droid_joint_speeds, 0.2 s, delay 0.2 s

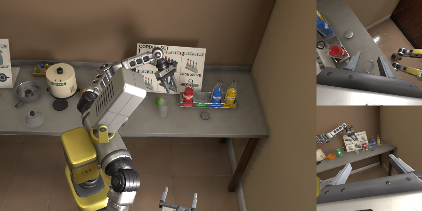R joints -35 26 71 133 -51 82 -53, 250 -323 299, 65 75 -16, 76 -64 7, 110. L joints 63 54 -44 78 -81 87 -52, 536 290 227, 20 -57 -80, -94 -34 0, 51. Torso joints 404. Base. Camera -202 -850 1588, 33 58 -75, 90 -44 6

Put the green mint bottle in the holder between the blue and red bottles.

[0.00, 0.00, 0.00, 0.00, 0.00, 0.00, 0.00, 0.00, 0.00, -0.01, 0.00, -0.01, -0.01, 0.00, 0.00, 0.54, 0.000, -0.085, -0.004, 0.15]
